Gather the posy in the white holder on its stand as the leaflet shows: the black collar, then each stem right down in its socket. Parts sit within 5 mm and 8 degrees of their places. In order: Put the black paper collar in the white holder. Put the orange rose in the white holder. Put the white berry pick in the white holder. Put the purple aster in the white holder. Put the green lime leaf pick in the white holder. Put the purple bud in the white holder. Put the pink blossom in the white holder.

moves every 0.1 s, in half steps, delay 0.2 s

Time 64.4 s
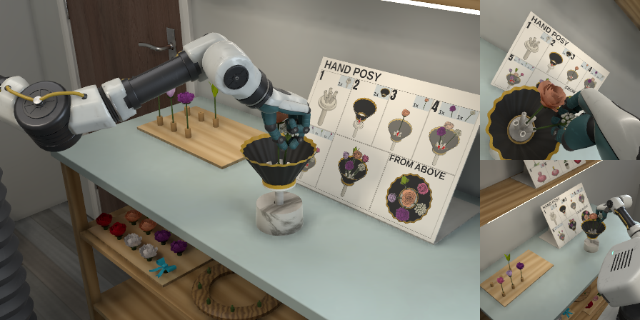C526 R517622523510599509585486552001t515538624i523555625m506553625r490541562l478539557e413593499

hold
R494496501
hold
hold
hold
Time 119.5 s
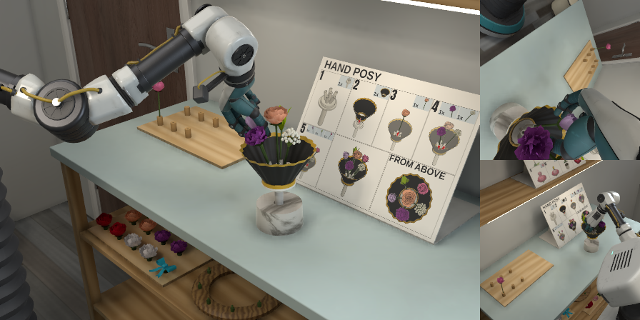C526 R502621539554584506443532576038t515520624i524573626m506574625r490540565l478539559e418595510

R492490503
R489474505
R483454508
R477438511
R476434517
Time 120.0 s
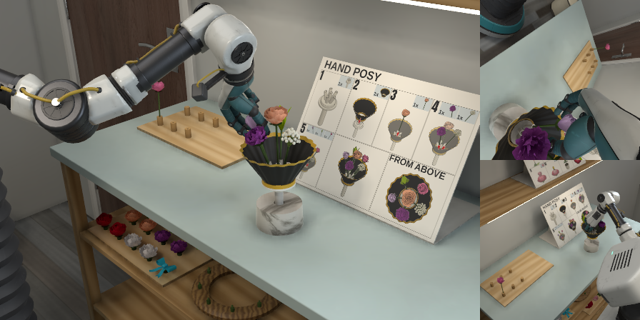C526 R502620539554584506443532576039t515520624i524573626m506574625r490540566l478539559e418595510

R480446531
R486468552502498500500
R490490584504496500500
R493504604506496499500
R490512614506496499500
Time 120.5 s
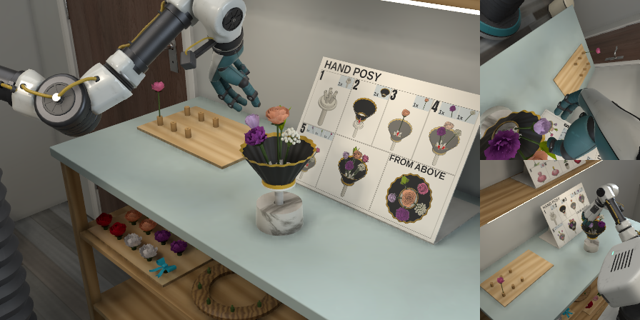C526 R498607546555584506443531576039t515520624i524573626m506574625r490540566l478539559e419593512

R488516614508496499500
R482520613510494499500
R478522612510494497500
R473522610510494497500
R469524609510492499500
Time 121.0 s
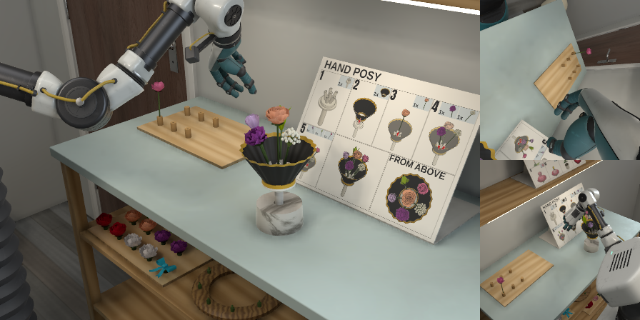C526 R495611574554583514440527575039t515520624i524573626m506574625r490540566l478539559e420600531

R465524607512490499500
R458522604512488499500
R452522603510488499500
R448520601508488501500
R444520598508488503500
